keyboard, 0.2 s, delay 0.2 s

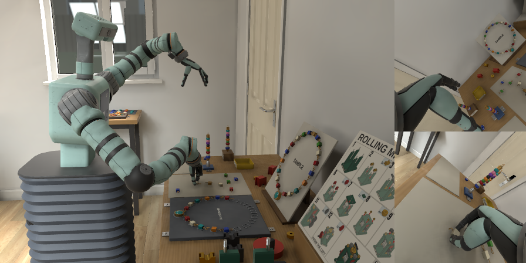R -11 554 1358, 1 100 0, 41 0 91, 4, tips 13 27 104, 13 52 105, 5 36 62. L -15 175 1524, 0 100 0, -100 0 -8, 81, tips 13 10 103, 18 -89 104, 3 -90 105. Base. Camera 567, 0 24 97, 100 1 0

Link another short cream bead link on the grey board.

R> r2 x4 thumb 0 4 -2 index 1 -4 -3 middle 0 0 -1
